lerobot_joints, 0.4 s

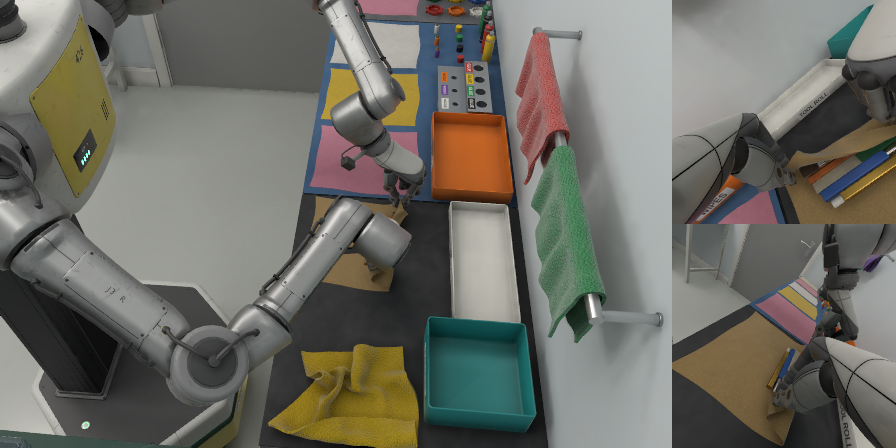R joints 52 34 -57 94 80 -60 -31, 624 -24 38, 0 2 -100, 5 100 2, 0, tips 17 43 136, 18 57 136, 7 48 68, -11 46 60. L joints 81 47 -98 89 -132 44 -103, 681 132 45, 2 -1 -100, -99 15 -3, 0, tips 16 -39 136, 18 -53 135, 7 -49 68, -12 -47 60. Torso joints 704. Base. Camera 608 -766 1036, -5 64 -77, 100 7 0
{"right_j1.pos": 51.8, "right_j2.pos": 34.0, "right_j3.pos": -56.5, "right_j4.pos": 93.5, "right_j5.pos": 79.8, "right_j6.pos": -60.1, "right_j7.pos": -30.7, "right_grip.pos": 0, "right_thumb_x.pos": 17.1, "right_thumb_y.pos": 42.8, "right_thumb_z.pos": 135.5, "right_index_x.pos": 17.8, "right_index_y.pos": 56.5, "right_index_z.pos": 135.9, "right_middle_x.pos": 7.1, "right_middle_y.pos": 48.5, "right_middle_z.pos": 67.7, "right_ring_x.pos": -10.7, "right_ring_y.pos": 46.4, "right_ring_z.pos": 59.7, "left_j1.pos": 81.0, "left_j2.pos": 46.7, "left_j3.pos": -98.1, "left_j4.pos": 89.3, "left_j5.pos": -131.9, "left_j6.pos": 43.8, "left_j7.pos": -103.4, "left_grip.pos": 0, "left_thumb_x.pos": 16.4, "left_thumb_y.pos": -38.8, "left_thumb_z.pos": 136.2, "left_index_x.pos": 18.3, "left_index_y.pos": -53.2, "left_index_z.pos": 135.0, "left_middle_x.pos": 7.0, "left_middle_y.pos": -48.8, "left_middle_z.pos": 67.6, "left_ring_x.pos": -11.6, "left_ring_y.pos": -46.9, "left_ring_z.pos": 60.0, "t1.pos": 703.6, "forward.pos": 0.0, "left.pos": 0.0, "turn_left.pos": 0.0}

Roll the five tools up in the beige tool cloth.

{"right_j1.pos": 51.8, "right_j2.pos": 34.0, "right_j3.pos": -56.5, "right_j4.pos": 93.5, "right_j5.pos": 79.8, "right_j6.pos": -60.1, "right_j7.pos": -30.7, "right_grip.pos": 0, "right_thumb_x.pos": 19.6, "right_thumb_y.pos": 65.1, "right_thumb_z.pos": 126.8, "right_index_x.pos": 21.6, "right_index_y.pos": 36.0, "right_index_z.pos": 127.3, "right_middle_x.pos": 7.1, "right_middle_y.pos": 48.5, "right_middle_z.pos": 67.7, "right_ring_x.pos": -10.7, "right_ring_y.pos": 46.4, "right_ring_z.pos": 59.7, "left_j1.pos": 81.4, "left_j2.pos": 47.1, "left_j3.pos": -98.0, "left_j4.pos": 90.3, "left_j5.pos": -131.7, "left_j6.pos": 44.4, "left_j7.pos": -103.2, "left_grip.pos": 0, "left_thumb_x.pos": 19.6, "left_thumb_y.pos": -63.2, "left_thumb_z.pos": 127.4, "left_index_x.pos": 22.2, "left_index_y.pos": -34.7, "left_index_z.pos": 126.1, "left_middle_x.pos": 7.0, "left_middle_y.pos": -48.0, "left_middle_z.pos": 68.2, "left_ring_x.pos": -11.6, "left_ring_y.pos": -47.0, "left_ring_z.pos": 60.0, "t1.pos": 703.6, "forward.pos": 0.0, "left.pos": -0.1, "turn_left.pos": 0.0}
